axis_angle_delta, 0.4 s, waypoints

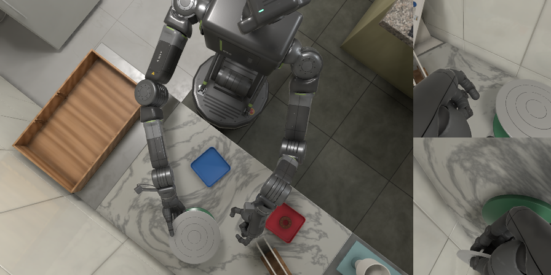R 787 80 110, 79 58 20, 12 18 -98, 1, tips 16 37 125, 23 51 126, 3 53 125, -12 54 122, -27 52 109. L 645 254 202, 44 -49 -75, -75 -66 0, 37, tips 15 -11 113, 15 -83 114, 6 -44 74, -10 -40 66, -22 -39 59. Base. Camera 478 73 1108, -7 -4 -100, -45 89 -1

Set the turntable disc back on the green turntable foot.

right position: -0.1 -1.6 0.0; rotation: 0.89 0.45 -0.06 0.4; gripper: 0.8; thumb: 0.0 -0.4 0.0; index: 0.0 0.4 0.0; middle: 0.0 0.4 0.0; ring: 0.0 0.4 0.0; little: 0.1 0.1 -0.1
left position: -0.3 0.2 0.2; rotation: 0.66 0.24 -0.72 0.1; gripper: 3.7; thumb: 0.0 0.0 0.0; index: 0.0 0.0 0.0; middle: 0.0 0.0 0.0; ring: 0.0 0.0 0.0; little: 0.0 0.0 0.0
base: 0.0 0.0 0.0
